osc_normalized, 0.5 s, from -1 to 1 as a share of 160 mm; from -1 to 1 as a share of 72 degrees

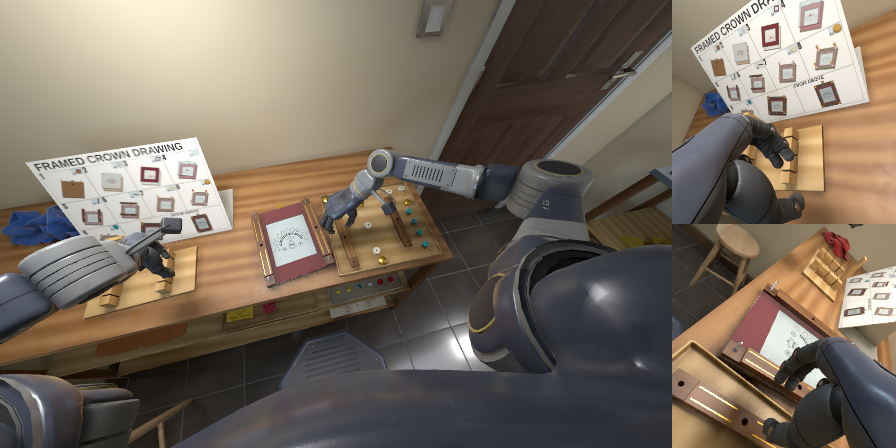R 452 -109 886, 1 1 -100, -8 100 1, 37, tips 15 21 124, 23 73 125, 7 73 125, -10 40 66, -21 39 60. L 372 310 1001, 0 0 -100, -87 -50 0, 35, tips 15 -22 124, 24 -71 125, 7 -72 125, -10 -40 66, -21 -39 60. Base. Head -13 57. Camera 101 -15 1467, 53 -12 -84, -22 -97 0

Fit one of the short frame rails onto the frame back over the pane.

[-0.025, -0.095, -0.120, -0.005, 0.006, -0.009, 0.23, 0.000, 0.000, 0.000, 0.000, 0.000, 0.000, 0.000, 0.000, 0.000, 0.000, 0.000, 0.000, 0.000, 0.000, 0.000, -0.002, -0.003, 0.001, 0.000, 0.000, 0.000, 0.27, 0.000, 0.000, 0.000, 0.000, 0.000, 0.000, 0.000, 0.000, 0.000, 0.000, 0.000, 0.000, 0.000, 0.000, 0.000, 0.000, 0.000, 0.000, 0.000, 0.000]
